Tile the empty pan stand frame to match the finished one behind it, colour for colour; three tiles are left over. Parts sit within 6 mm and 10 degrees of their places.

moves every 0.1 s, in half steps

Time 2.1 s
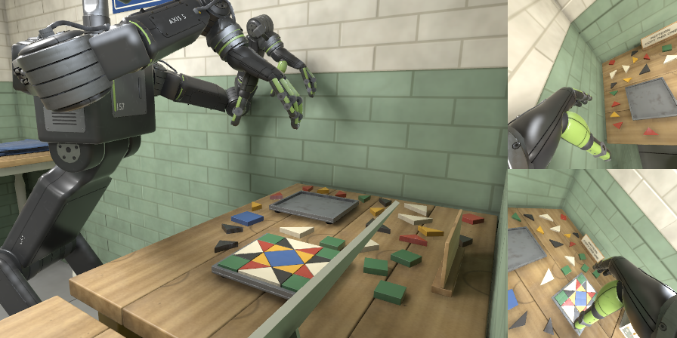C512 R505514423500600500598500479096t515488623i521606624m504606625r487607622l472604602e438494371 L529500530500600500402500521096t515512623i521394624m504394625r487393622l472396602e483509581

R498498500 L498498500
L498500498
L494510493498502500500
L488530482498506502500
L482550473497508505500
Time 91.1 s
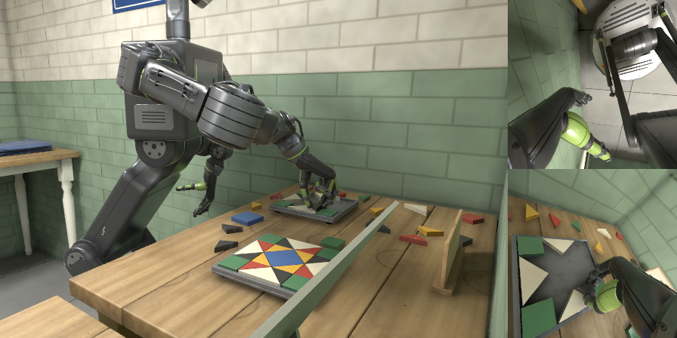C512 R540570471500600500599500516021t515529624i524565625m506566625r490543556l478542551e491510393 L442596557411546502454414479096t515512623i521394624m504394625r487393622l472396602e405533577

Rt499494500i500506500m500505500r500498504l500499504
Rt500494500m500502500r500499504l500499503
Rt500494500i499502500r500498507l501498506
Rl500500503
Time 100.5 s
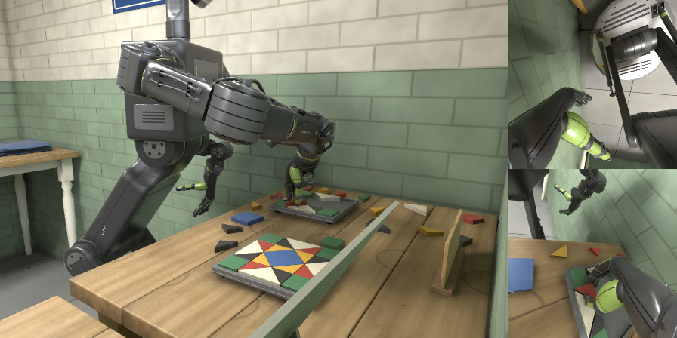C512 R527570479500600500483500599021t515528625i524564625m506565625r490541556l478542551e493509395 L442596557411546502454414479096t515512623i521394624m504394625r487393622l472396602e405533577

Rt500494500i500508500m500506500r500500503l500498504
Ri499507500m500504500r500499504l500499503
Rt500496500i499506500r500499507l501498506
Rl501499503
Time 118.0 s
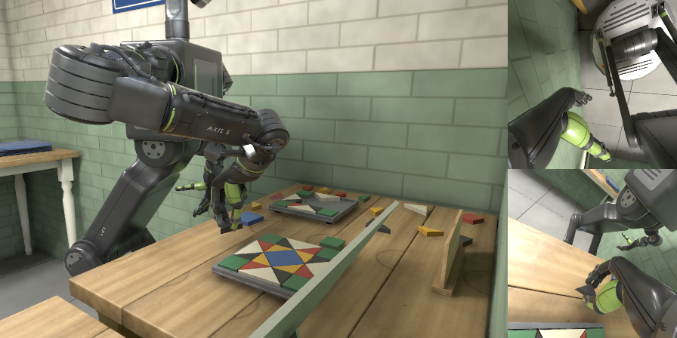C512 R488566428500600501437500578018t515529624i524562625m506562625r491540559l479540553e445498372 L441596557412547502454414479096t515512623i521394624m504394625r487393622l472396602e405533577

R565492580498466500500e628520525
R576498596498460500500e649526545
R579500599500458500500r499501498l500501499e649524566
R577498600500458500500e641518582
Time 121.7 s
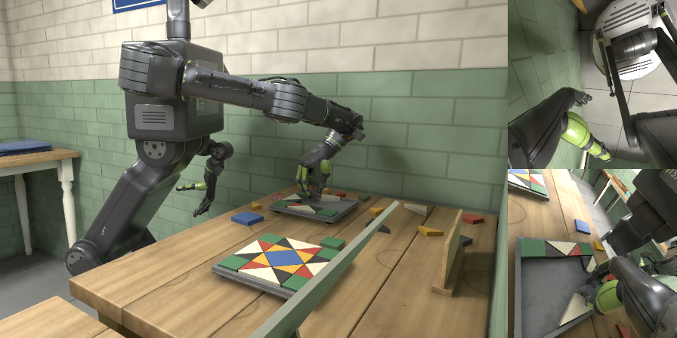C512 R543570500500600500402500480018t515529624i524561625m507562625r490543556l478541551e517506457 L442596557411546502454414479096t515512623i521394624m504394625r487393622l472396602e405533577

R499500506
R500498508
R502498508t500506499
R501500504t500502500i500499500m500498500
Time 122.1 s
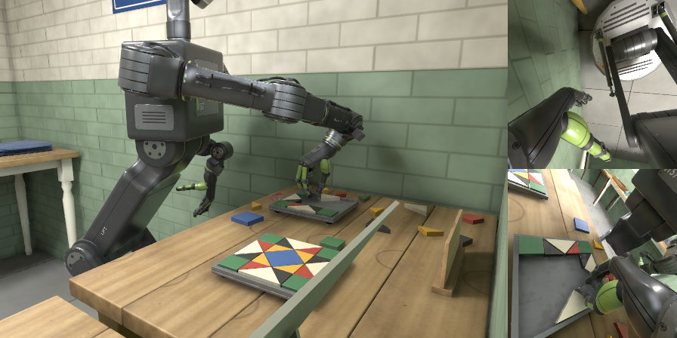C512 R543570501500600500402500480018t515529624i524561625m507562625r490543556l478541551e517506459 L442596557411546502454414479096t515512623i521394624m504394625r487393622l472396602e405533577

Rt500499500i500501500m500501500
Rt500497500i500504500m500504500
Rt500495500i500506500m500506500
Ri500504500
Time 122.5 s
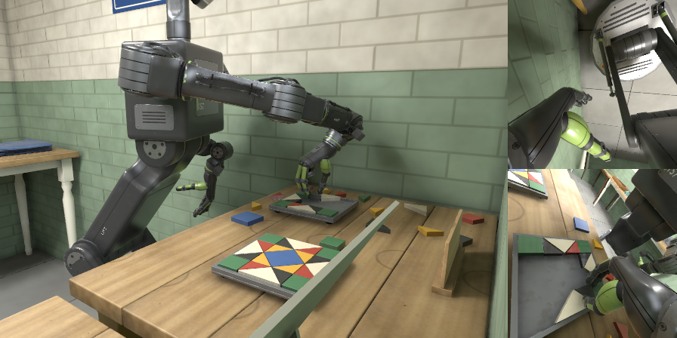C512 R543570502500600500402500480022t516527624i524564625m507564625r490543556l478541551e517506459 L442596557411546502454414479096t515512623i521394624m504394625r487393622l472396602e405533577

hold
Rt500498500
Rt499498500
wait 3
R500492498
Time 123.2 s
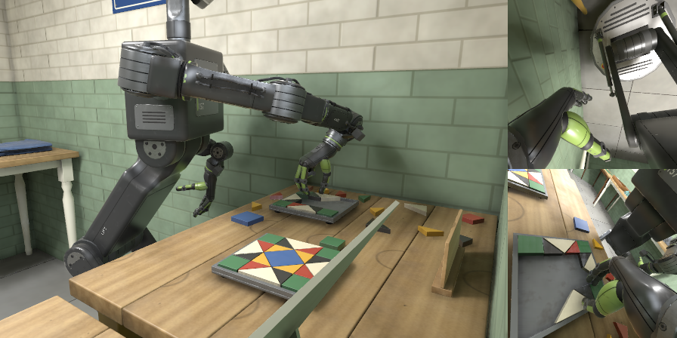C512 R543570502500600500402500480030t515523624i524567626m507568625r490543556l478541551e517506459 L442596557411546502454414479096t515512623i521394624m504394625r487393622l472396602e405533577

R500484498m500501500
R499482494500502500500t500502500i500502500m500502500r500499502l500499502
R498484490500504500500r500500504l500499503
R498490482500506500500m500501500r500499504
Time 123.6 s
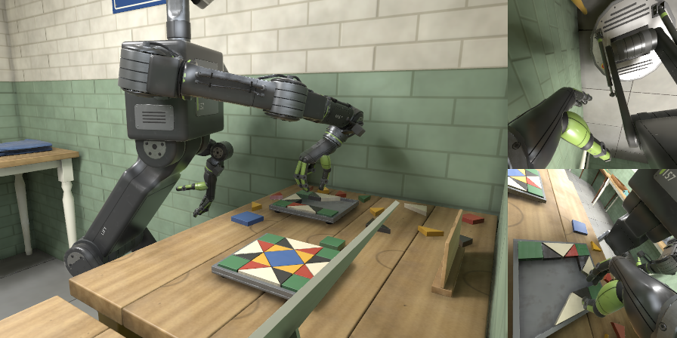C512 R543567500500600499402500482030t515524624i524568626m507570625r490543559l478540554e517505457 L442596557411546502454414479096t515512623i521394624m504394625r487393622l472396602e405533577

R496496470500512500500r500498506l501499505
R491498441502526500500r500498505e500500416
R486500409502540500500r500499504l500499504e492500377
R484500391500546502500r500500502l500500502e477504366
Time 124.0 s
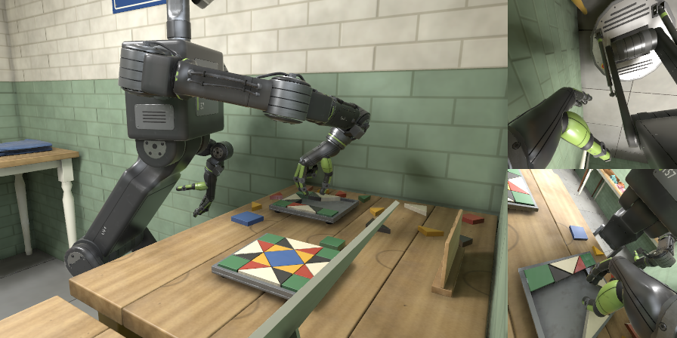C512 R541567485501600500400501505030t515524624i524569626m507570625r490541565l478539558e517504439 L442596557411546502454414479096t515512623i521394624m504394625r487393622l472396602e405533577

R484498389500548502500r500500502e466506372
R483498393500550500500e455500377
R484498397500548500500e447498387
R487498413502540502500e450498411
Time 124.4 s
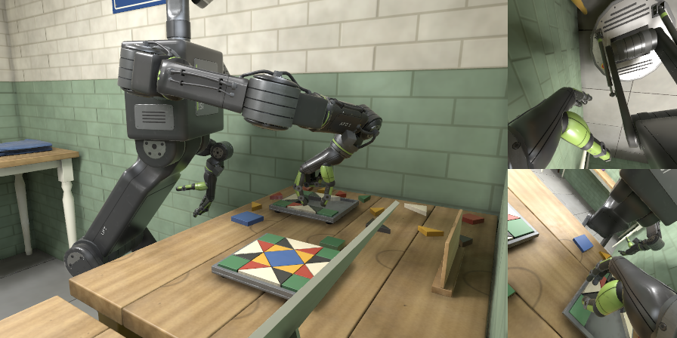C512 R537567462500600500409500541030t515524624i524569626m507570625r490540566l479540559e507505411 L442596557411546502454414479096t515512623i521394624m504394625r487393622l472396602e405533577

R491500432500530502500
R495498460500518500500
R498498482500508500500
R499500494
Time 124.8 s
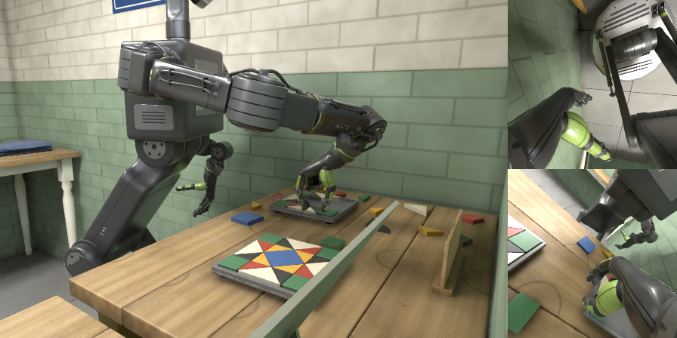C512 R536566454500600500414500551030t515524624i524569626m507570625r490540566l479540559e501505402 L442595557411546502454414479096t515512623i521394624m504394625r487393622l472396602e405533577

hold
hold
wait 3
R500498502
hold
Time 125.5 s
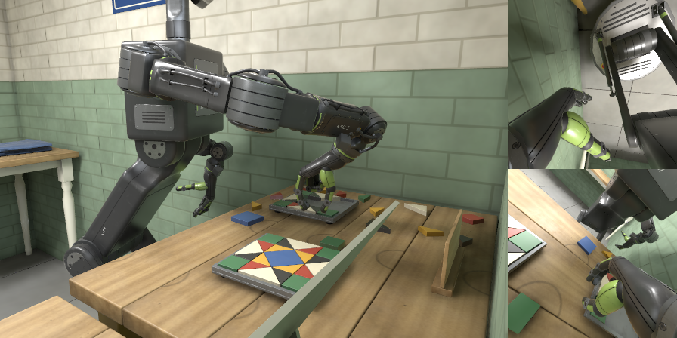C512 R536567454500600500414500551030t515524624i524569626m507570625r490540566l479540559e501505402 L442596557411546502454414479096t515512623i521394624m504394625r487393622l472396602e405533577

hold
hold
B500500503
B499499513
B498497528
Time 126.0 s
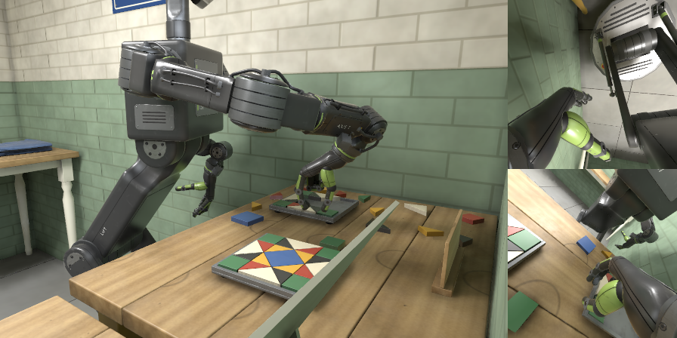C512 R537567455500600500413500550030t515524624i524569626m507570625r490540566l479540559e502505403 L441596557411546500455414478096t515512623i521394624m504394625r487393622l472396602e403533576

B497495542
B497494553
B496493562
B495492568
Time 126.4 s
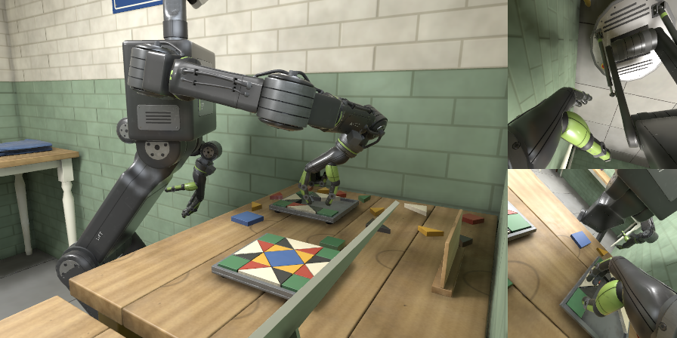C512 R541567468500600500407500536030t515524624i524569626m507570625r490540566l479540559e516505411 L431596554412546486459414471096t515512623i521394624m504394625r487393622l472396602e391533567

B495492571
B496492570
B496493567
B496493561
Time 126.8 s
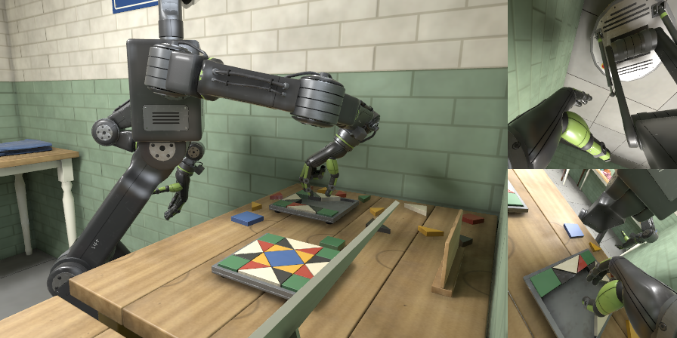C512 R544567487500600500401500515030t515524624i524569626m507570625r490540566l479540559e532505426 L418596547417546468466414463096t515512623i521394624m504394625r487393622l472396602e376533551

B497494551
B498496539
B498497526
B499499513
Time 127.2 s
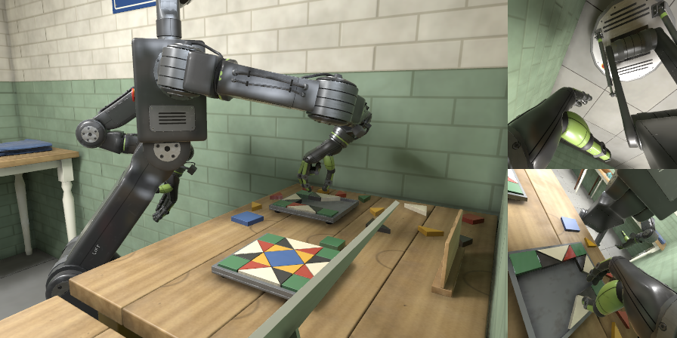C512 R544567498500600500400500503030t515524624i524569626m507570625r490540566l479540559e540505436 L412596542422546458471414459096t515512623i521394624m504394625r487393622l472396602e370533540

hold
hold
hold
hold
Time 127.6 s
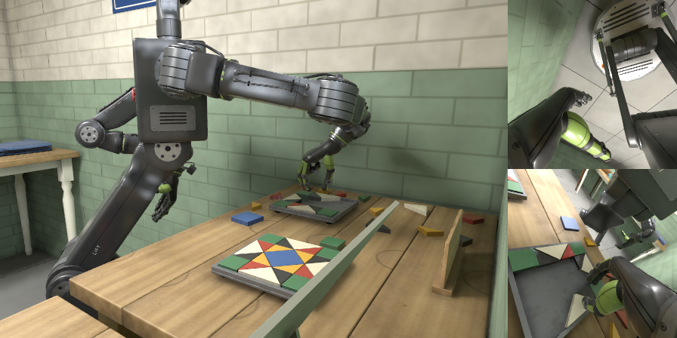C512 R544567499500600500400500501030t515524624i524569626m507570625r490540566l479540559e540505436 L411596541422546457471414459096t515512623i521394624m504394625r487393622l472396602e369533540

hold
R511498494500506500500t500499500i499502500m500501500
R526498488500514500500
R550500477500528500500
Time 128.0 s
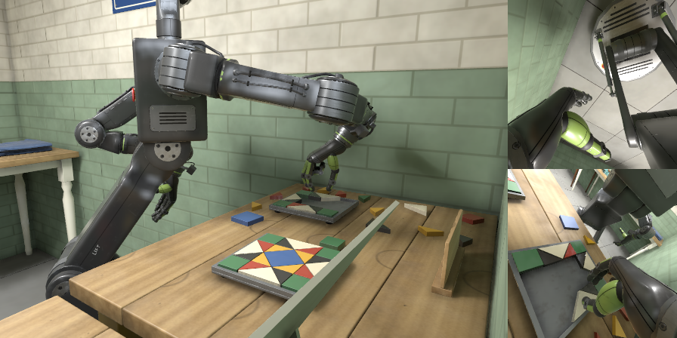C512 R548566497500600500400500509032t515524624i523570626m507570625r490540566l479540559e540505435 L411596541422546457471414459096t515512623i521394624m504394625r487393622l472396602e369533540

R570500466500540500500t500499500
R581500460500546500500
R583502459500548500500
R583504459500548498500
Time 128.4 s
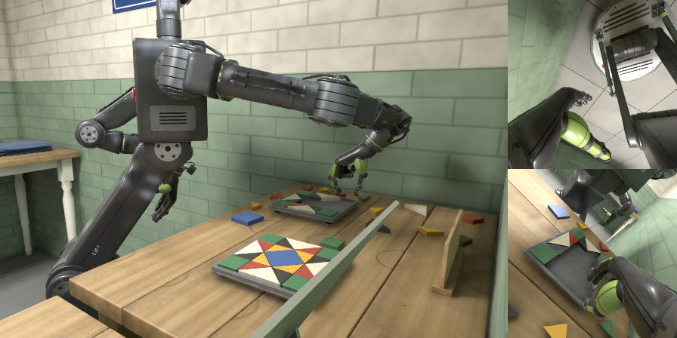C512 R567567488499600500410499544033t515523624i523571626m507570625r490540566l479540559e539505431 L412596541422546457471414459096t515512623i521394624m504394625r487393622l472396602e369533540

R580508462500546498500e500496498
R567508467500538498500
R552506476500528498500
R530506487500516498500
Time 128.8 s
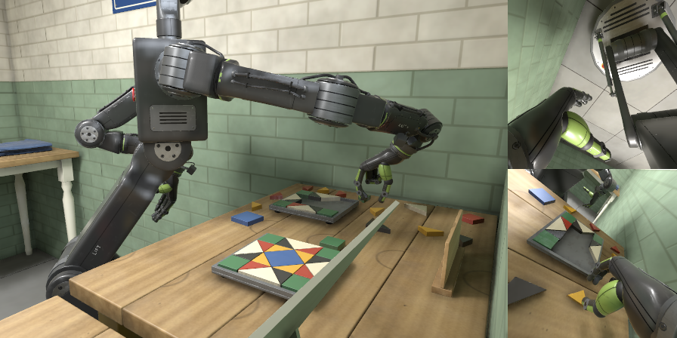C512 R580569481499600500425500566033t515523624i523571626m507570625r490540566l479540559e539505432 L412596541422546457471414459096t515512623i521394624m504394625r487393622l472396602e369533540

R515502495500508498500
hold
hold
hold
hold
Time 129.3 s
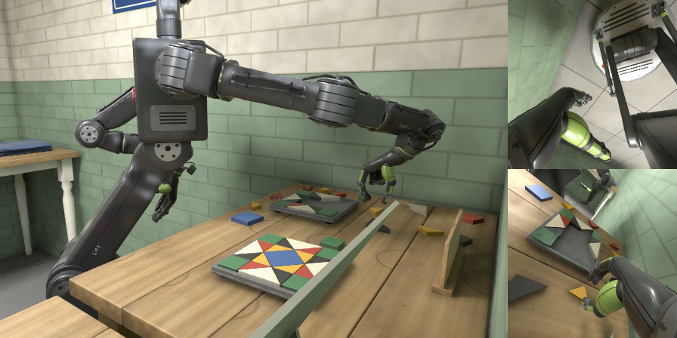C512 R581570481500600500426500567033t515523624i523571626m507570625r490540566l479540559e539506433 L412596541422546457471414459096t515512623i521394624m504394625r487393622l472396602e369533540

hold
R499510494502502500500
R497522488502504500500
R498524490
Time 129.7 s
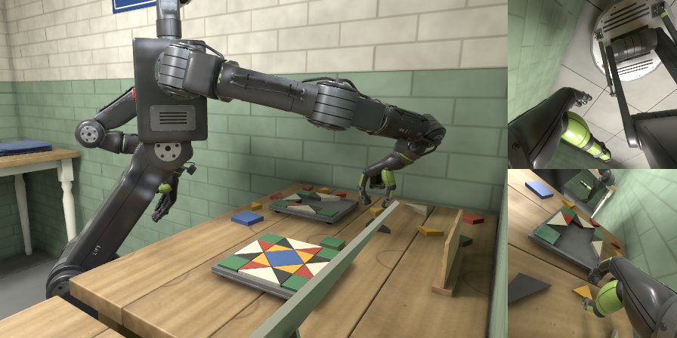C512 R581573479500600501427500569033t515523624i523571626m507570625r490540566l479540559e539507431 L412596541422546457471414459096t515512623i521394624m504394625r487393622l472396602e369533540

R497522497
R498516500
R500508502t500505500i500494500m500495500
R500502502
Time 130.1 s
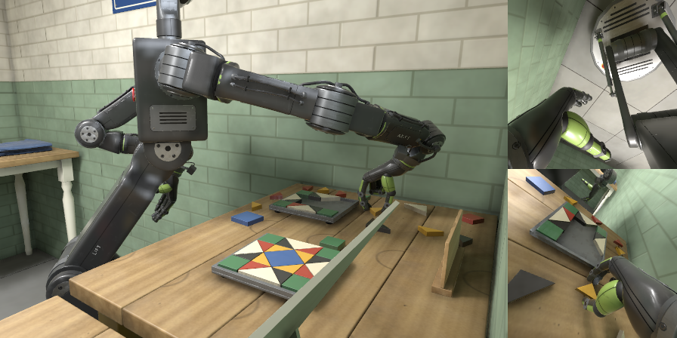C512 R581576479500600501427500569028t515525624i523568626m507568625r490540566l479540559e538509432 L412596541422546457471414459096t515512623i521394624m504394625r487393622l472396602e369533540

Ri500494500m500495500
Rt500504500i500494500m500494500
Ri500494500m500495500
Rt500499500i500494500m500497500
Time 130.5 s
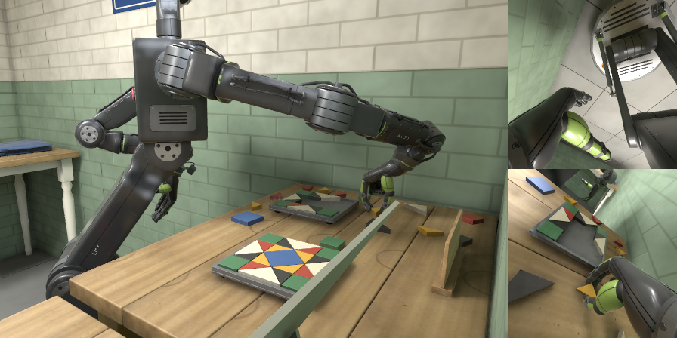C512 R581576479500600501427500569020t515528625i524562626m507563626r490540566l479540559e538509432 L411596541422546457471414459096t515512623i521394624m504394625r487393622l472396602e369533540

Rt500503499i500498499m499498499
Rt501508498i500498498m499497498r500500498l500500499
R500498500t501511498r500500497l501500497
R500492500t501509498i499497499
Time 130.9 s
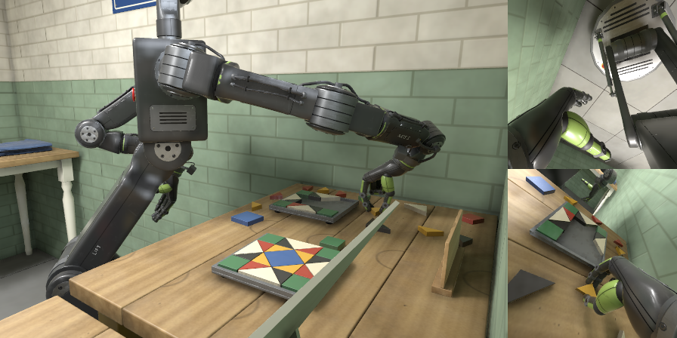C512 R581576479500600500427500569018t515529624i524562625m506563625r490540564l479540557e538509432 L412596541422546457471414459096t515512623i521394624m504394625r487393622l472396602e369533540

R498482500i499496499m500496499r500500497
R494472501500498500500i499495499r500500497l500500498
R490466502500496500500l500500498
R482462504500490500500r500500497l500500498
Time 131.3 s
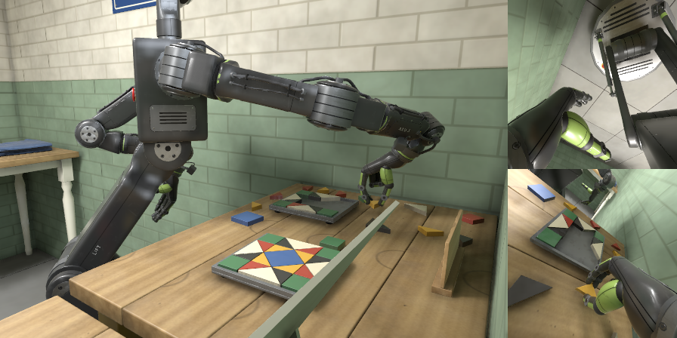C512 R580570479500600500425500567018t515529624i524561625m506562625r490540561l479540555e538507430 L412596541422546457471414459096t515512623i521394624m504394625r487393622l472396602e369533540

R470464504500484500500l500501498e499478478
R440478507500468502500r500501497l500501498e494484471
R410492509498450502500e492492471
R394500511498442500500
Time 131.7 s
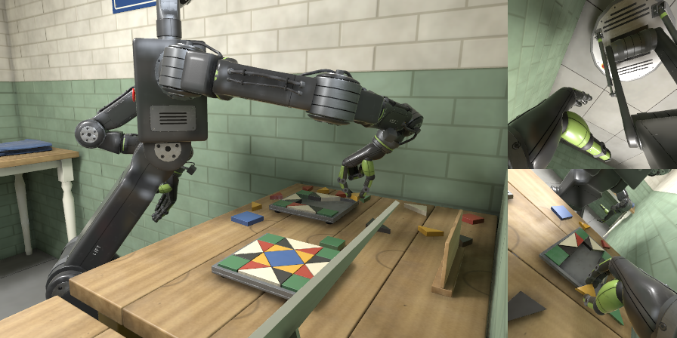C512 R564566481500600500409500542018t515529624i524561625m506562625r490541558l479541552e537503424 L412596541422546457471414459096t515512623i521394624m504394625r487393622l472396602e369533540

R390500512500440500500t500509498i499495499r499501498l500501499
R388504510500438502500t500510497m500495498
R390508512498438502500t500511497i499494498l500501499e501502504
R408508510498450502500r500501499
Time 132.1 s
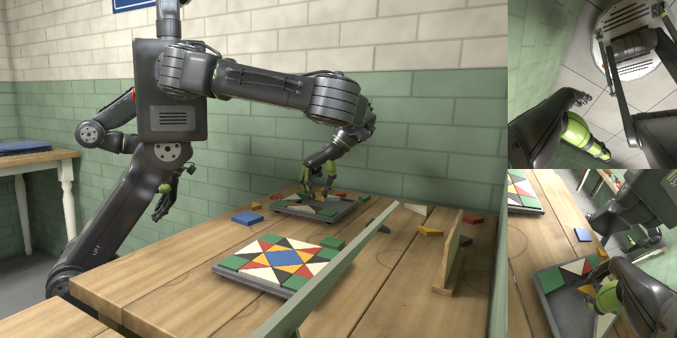C512 R540567483500600500400500498017t515530624i524561625m506562625r490542556l478542551e536504421 L411595541422546457471414459096t515512623i521394624m504394625r487393622l472396602e369533540

R432504509500462502500
R458504505500476502500
R480502504500488500500
R492500502
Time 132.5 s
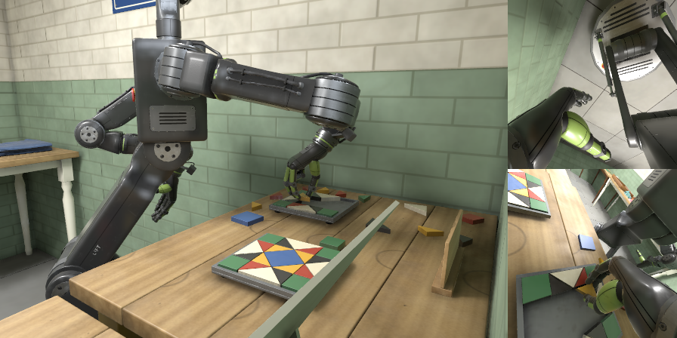C512 R532568484500600500402500482017t514530624i524561625m506562625r490542556l478542551e537505423 L411596541422546457471414459096t515512623i521394624m504394625r487393622l472396602e369533540

hold
hold
hold
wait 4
R502502502500502500500
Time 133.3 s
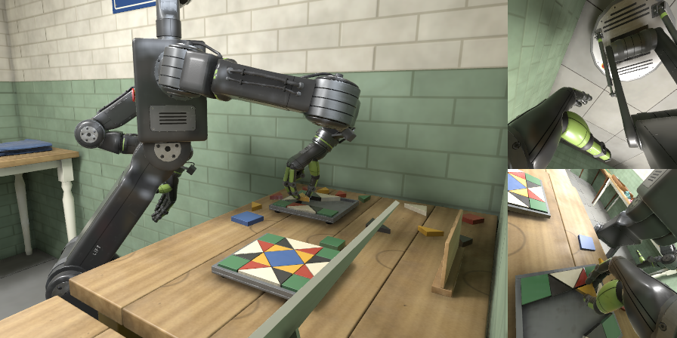C512 R532568484500600500402500483017t514530624i524561625m506562625r490542556l478542551e537505423 L411596541422546457471414459096t515512623i521394624m504394625r487393622l472396602e369533540

R502504502
R500506502500502500500
R500508500
R500506500
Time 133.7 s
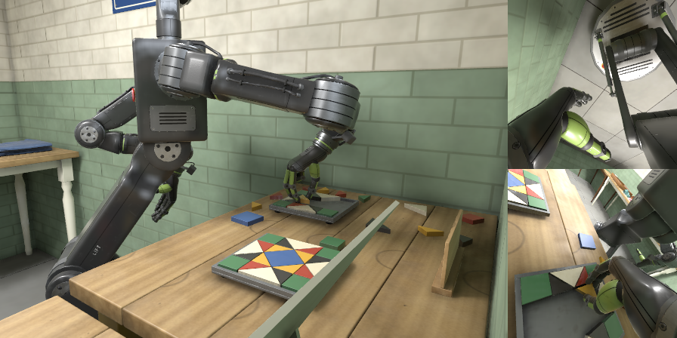C512 R532570484500600500401500484017t514530624i524561625m506562625r490542556l478542551e536506423 L411596541422546457471414459096t515512623i521394624m504394625r487393622l472396602e369533540

hold
R496500501
R494500499t502510497
R494500499
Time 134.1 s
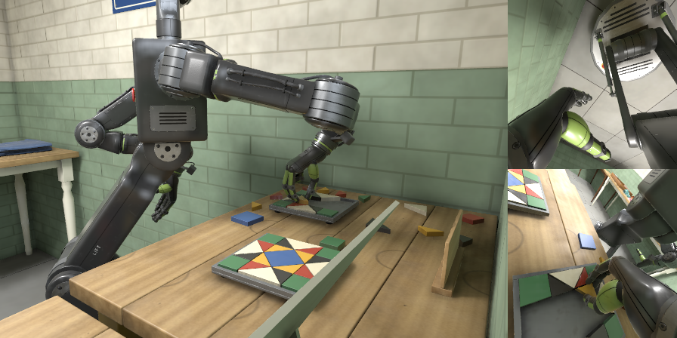C512 R532570484500600500401500484017t515530624i524561625m506562625r490542556l478542551e536506422 L411596541422546457471414459096t515512623i521394624m504394625r487393622l472396602e369533540

R492500500t501508498i499496498m500496498
Rt500503500i500498500m500499500
Rt499499500i500501500m500501500
Rt500497500i500503500m500504500
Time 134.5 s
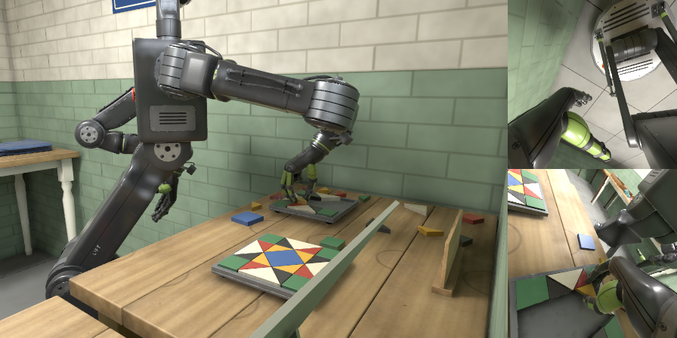C512 R531570484500600500401500484020t515528624i524562625m506563625r490542556l478542551e536506422 L411596541422546457471414459096t515512623i521394624m504394625r487393622l472396602e369533540

Rt500496500i500506500m500506500
Rt500495500i500508500m500507500r500500503l501498502
Rt500498500i500505500m500504500r500499504l500499503
R500498500i500504500r500498507l501498506
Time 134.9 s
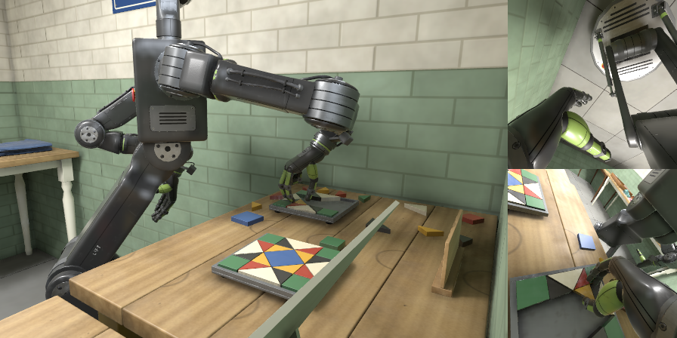C512 R531570484500600500401500484031t514524624i524569625m506570625r490542559l478541554e536506422 L411596541422546457471414459096t515512623i521394624m504394625r487393622l472396602e369533540

Ri500501500r500500504
Rr500500504l500500503
Rr500500502l500500502
Rr500500502l500500502
Rr500500502
Rr500499501
Rr500499501
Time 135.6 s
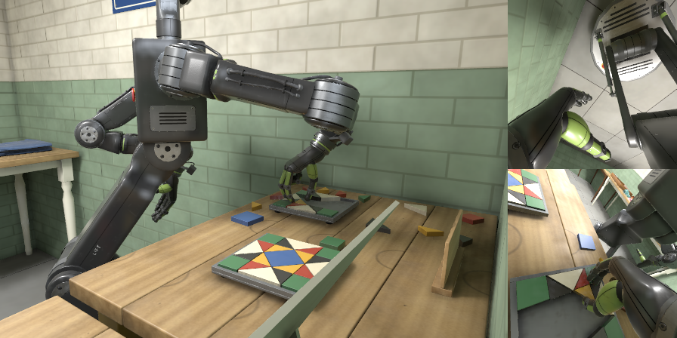C512 R531570484500600500401500484031t515524624i524570625m506570625r490540566l478540559e536506422 L411596541422546457471414459096t515512623i521394624m504394625r487393622l472396602e369533540

hold
R500492502
R502484498t500493500i500506500m500506500
R503484487500506500500t500490500i500509500m500509500
R505488468500512500500
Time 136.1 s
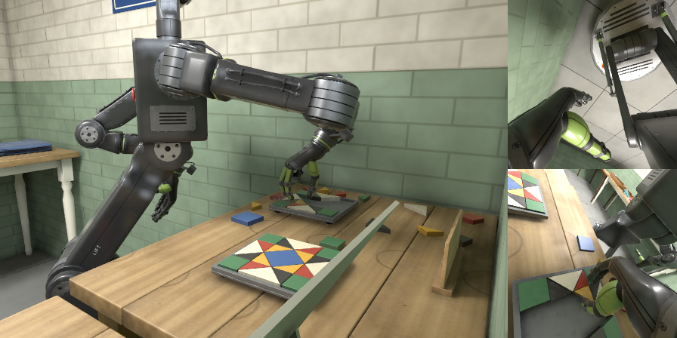C512 R531568483500600500401500486041t514519624i524575625m506575625r490540566l478540559e536505420 L411596541422546457471414459096t515512623i521394624m504394625r487393622l472396602e369533540

R509494439500524500500e473486432
R516498413500534502500e458482411
R519498400500540502500e444484402
R518498396500542500500e437484407
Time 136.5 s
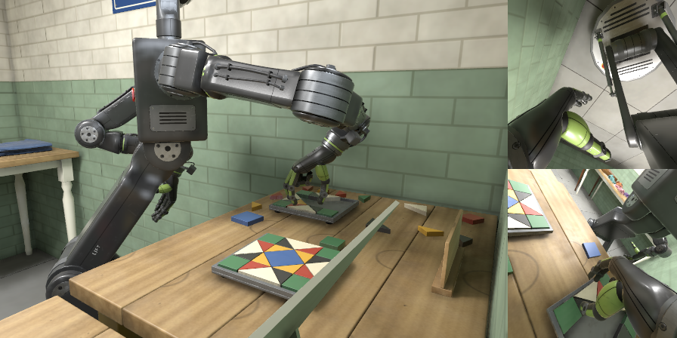C512 R534567465500600501400500510049t514514624i524579625m506579625r490540566l478540559e527502402 L411596541422546457471414459096t515512623i521394624m504394625r487393622l472396602e369533540

R518500396498542500500e432480414
R518500396498540500500
R519504398500540500500
R519508402500540500500
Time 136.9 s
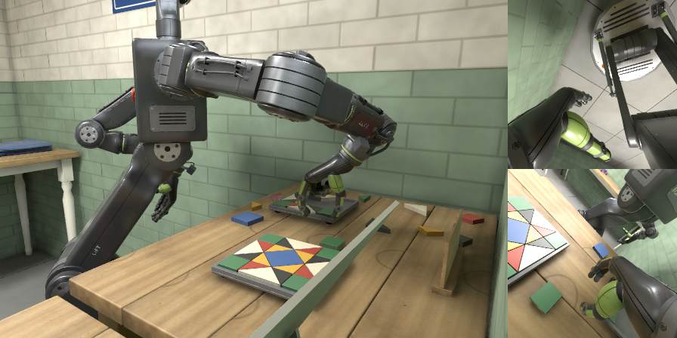C512 R538567441500600501409500540050t514514624i524579625m506579625r490540566l478540559e512498386 L411595541422546457471414459096t515512623i521394624m504394625r487393622l472396602e369533540

R517508417498534500500
R513506438498524500500
R509504465500514500500
R505502485500508500500
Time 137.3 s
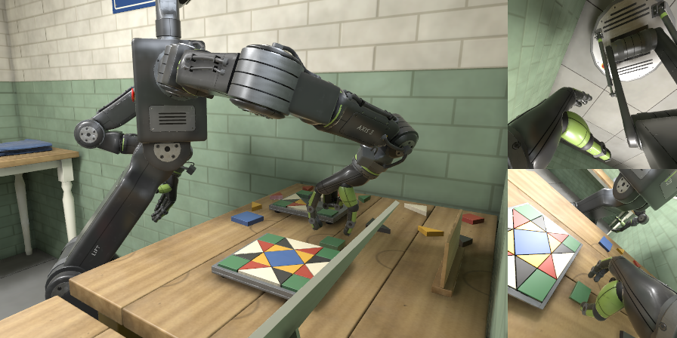C512 R541569426500600501418499558050t515514624i524579625m506579625r490540566l479540559e504497380 L411595541422546457471414459096t515512623i521394624m504394625r487393622l472396602e369533540

hold
hold
R500500502
hold
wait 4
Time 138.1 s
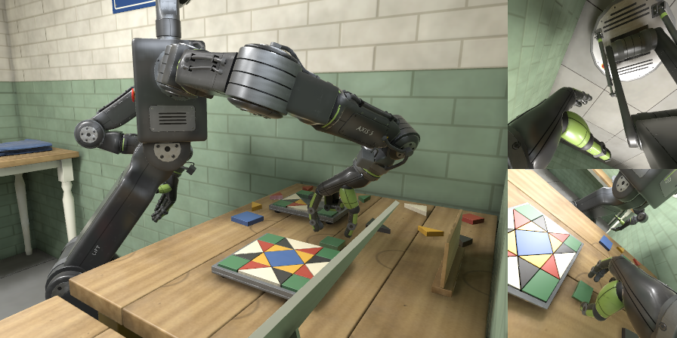C512 R541570425500600500419500559050t515514624i524579625m506579625r490540566l479540559e503497380 L411596541422546457471414459096t515512623i521394624m504394625r487393622l472396602e369533540

R503498505
hold
hold
hold
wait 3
